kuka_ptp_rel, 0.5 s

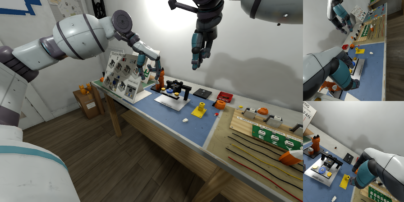R joints 149 9 -83 91 76 -96 82, 716 201 275, -1 0 -100, 100 -2 -1, 10, tips 21 36 153, 23 79 154, 9 54 93. L joints -12 99 68 109 116 -71 -21, 638 404 193, 1 0 -100, -65 76 -1, 29, tips 22 -24 153, 22 -92 155, 9 -55 93. Torso joints 272. Camera 248 58 380, 63 54 -55, 65 -76 0

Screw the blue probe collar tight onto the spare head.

END
